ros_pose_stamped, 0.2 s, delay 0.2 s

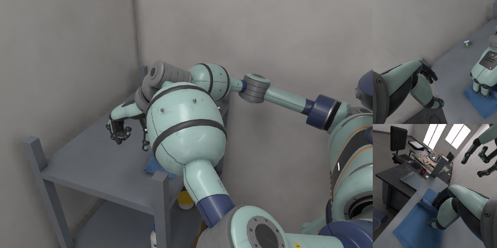R 577 54 395, 0 0 -100, -1 100 0, 28, tips 15 25 124, 23 68 125, 6 68 125, -10 40 66. L 605 193 524, 5 -1 -100, -100 5 -5, 53, tips 15 -13 125, 24 -80 125, 6 -81 125, -10 -40 66. Camera 284 659 911, 31 -79 -52, -93 -37 0
right_pose: {position: {x: 0.5768, y: 0.0542, z: 0.3954}, orientation: {x: -0.004, y: 1.000, z: 0.002, w: 0.001}}
right_gripper: {position: 0.0285}
right_thumb: {thumb_x: 0.0151, thumb_y: 0.0247, thumb_z: 0.1243}
right_index: {index_x: 0.0234, index_y: 0.0682, index_z: 0.1253}
right_middle: {middle_x: 0.0063, middle_y: 0.0682, middle_z: 0.1252}
right_ring: {ring_x: -0.0103, ring_y: 0.0400, ring_z: 0.0659}
left_pose: {position: {x: 0.6054, y: 0.1932, z: 0.5241}, orientation: {x: -0.688, y: 0.725, z: -0.021, w: 0.017}}
left_gripper: {position: 0.0527}
left_thumb: {thumb_x: 0.0149, thumb_y: -0.0130, thumb_z: 0.1247}
left_index: {index_x: 0.0240, index_y: -0.0804, index_z: 0.1253}
left_middle: {middle_x: 0.0059, middle_y: -0.0811, middle_z: 0.1251}
left_ring: {ring_x: -0.0103, ring_y: -0.0401, ring_z: 0.0658}

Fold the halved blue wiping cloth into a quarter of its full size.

right_pose: {position: {x: 0.5770, y: 0.0546, z: 0.3916}, orientation: {x: -0.005, y: 1.000, z: 0.001, w: -0.001}}
right_gripper: {position: 0.0000}
right_thumb: {thumb_x: 0.0182, thumb_y: 0.0547, thumb_z: 0.1140}
right_index: {index_x: 0.0223, index_y: 0.0535, index_z: 0.1210}
right_middle: {middle_x: 0.0053, middle_y: 0.0535, middle_z: 0.1197}
right_ring: {ring_x: -0.0103, ring_y: 0.0400, ring_z: 0.0629}
left_pose: {position: {x: 0.6067, y: 0.1933, z: 0.5235}, orientation: {x: -0.688, y: 0.725, z: -0.021, w: 0.016}}
left_gripper: {position: 0.0531}
left_thumb: {thumb_x: 0.0151, thumb_y: -0.0127, thumb_z: 0.1247}
left_index: {index_x: 0.0240, index_y: -0.0805, index_z: 0.1253}
left_middle: {middle_x: 0.0059, middle_y: -0.0811, middle_z: 0.1250}
left_ring: {ring_x: -0.0103, ring_y: -0.0404, ring_z: 0.0654}
